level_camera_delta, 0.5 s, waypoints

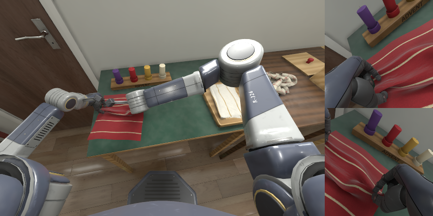R -122 515 355, -9 100 1, -10 -1 100, 0, tips 17 39 123, 20 53 124, 7 45 63, -10 43 56, -22 42 51. L -318 539 372, 9 100 -3, 4 -4 -100, 15, tips 15 -26 125, 15 -69 126, 7 -44 74, -10 -40 66, -21 -39 60. Base. Head 0 55. Camera 556, 0 82 57, 100 0 0

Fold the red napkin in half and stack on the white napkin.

R500500500t500515494i499486494m500500501r500500500l501499501 L503500498507499501486t500492500i502514500m500500500r500500499l500500500 B500500500
